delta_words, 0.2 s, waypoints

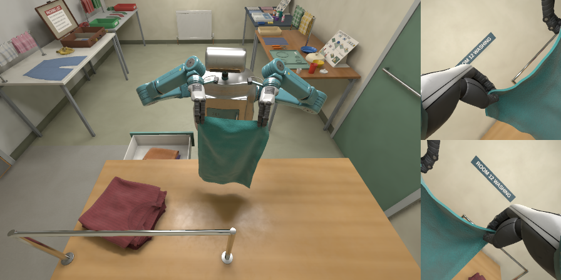R -39 474 564, 2 88 -47, 4 -47 -88, 0, tips 16 41 123, 20 56 124, 4 54 123. L 186 473 543, -11 88 -45, 21 47 86, 0, tips 16 -40 124, 21 -54 125, 4 -53 124. Base. Camera 1793, 0 72 70, 100 1 0

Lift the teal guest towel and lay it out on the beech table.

R right 0 tipright 1t501516493i500488495m500498499 L up 1 tipright 1t502482493i500512495m500504498 B502500530
